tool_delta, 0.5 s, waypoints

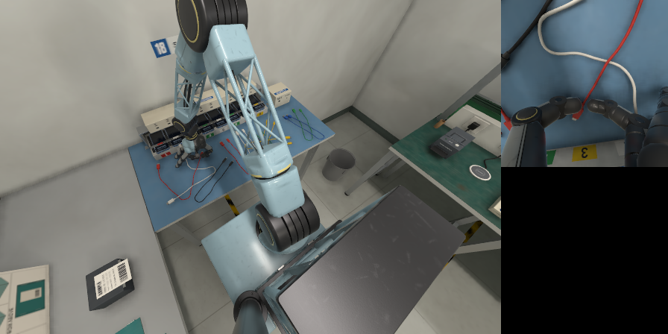R -282 826 584, 0 100 1, -96 0 -29, 8, tips 0 -17 158, 30 125 157, 0 15 160, -30 125 157. Base. Camera 1631, 0 85 53, 100 0 0

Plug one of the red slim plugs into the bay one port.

R500500500500500500492t500507500i500500501m500491500r500500500 B500500500
